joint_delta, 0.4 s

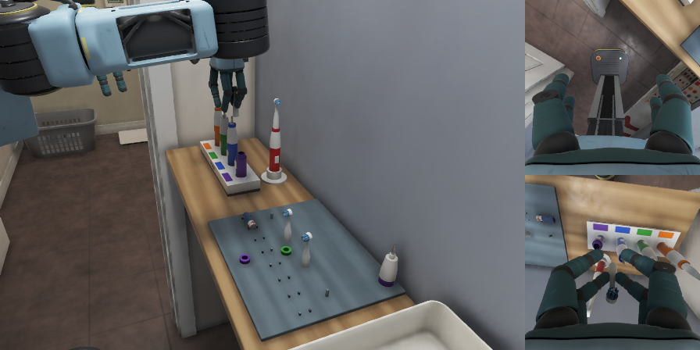R joints 99 45 -96 93 95 -92 -14, 509 -210 209, -1 -3 -100, 47 88 -3, 23, tips 19 -19 131, 19 19 131, -19 10 129, -19 -11 129. L joints 102 11 -79 115 -74 97 16, 283 -35 278, 0 0 -100, 0 -100 0, 112, tips 19 66 131, 19 -66 131, -19 -66 131, -19 66 131. Torso joints 768. Base. Camera -175 -763 494, 73 48 -48, 56 -83 2

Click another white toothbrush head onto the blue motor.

R508459494467512505506501t500499500i500500500m500483490r500519490 L496499506499499505501500 T498 B500500500
